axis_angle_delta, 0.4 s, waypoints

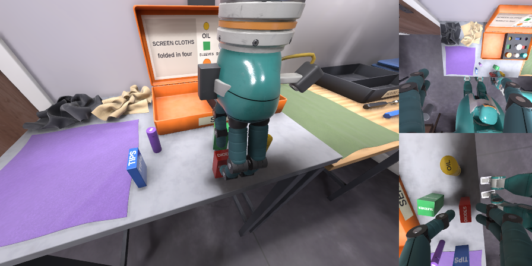R 312 -100 59, 1 0 -100, -100 7 -1, 37, tips 0 -28 146, 12 26 147, -12 26 147. L 484 147 469, 0 0 -100, 0 -100 0, 126, tips 0 75 145, 12 -74 147, -12 -74 147. Base. Head -15 42. Camera 189 -22 226, 72 -19 -67, -26 -97 0

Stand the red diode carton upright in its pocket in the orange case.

right position: 0.0 0.0 -0.7; rotation: 0.18 -0.98 -0.02 0.2; gripper: 3.7; thumb: 0.0 0.0 0.0; index: 0.0 0.1 0.0; middle: 0.0 0.0 0.1
left position: 0.0 0.0 0.0
